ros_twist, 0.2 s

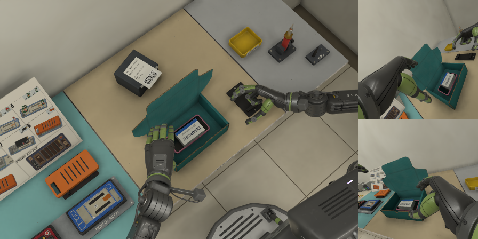R 432 -157 159, 21 86 -47, 97 -12 21, 71, tips 15 4 125, 24 89 126, 7 90 126, -10 40 66, -21 39 59. L 448 120 261, 30 -30 -90, -70 57 -43, 96, tips 18 10 124, 21 -107 124, 4 -107 125, -13 -107 122, -28 -104 102. Base. Camera 158 295 1360, 29 -21 -93, -63 -78 -2

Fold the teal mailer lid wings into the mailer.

right_twist: {linear: {x: 0.000, y: 0.000, z: 0.000}, angular: {x: 0.00, y: 0.00, z: 0.00}}
right_gripper: {position: 0.071}
right_thumb: {thumb_x: 0.000, thumb_y: 0.000, thumb_z: 0.000}
right_index: {index_x: 0.000, index_y: 0.000, index_z: 0.000}
right_middle: {middle_x: 0.000, middle_y: 0.000, middle_z: 0.000}
right_ring: {ring_x: 0.000, ring_y: 0.000, ring_z: 0.000}
right_little: {little_x: 0.000, little_y: 0.000, little_z: 0.000}
left_twist: {linear: {x: 0.000, y: 0.000, z: 0.000}, angular: {x: 0.00, y: 0.00, z: 0.00}}
left_gripper: {position: 0.070}
left_thumb: {thumb_x: 0.240, thumb_y: -0.292, thumb_z: -0.102}
left_index: {index_x: 0.016, index_y: -0.110, index_z: -0.072}
left_middle: {middle_x: 0.000, middle_y: -0.103, middle_z: -0.030}
left_ring: {ring_x: -0.010, ring_y: -0.080, ring_z: -0.035}
left_little: {little_x: -0.015, little_y: -0.020, little_z: -0.010}
cmd_vel: {linear: {x: 0.000, y: 0.000}, angular: {z: 0.00}}
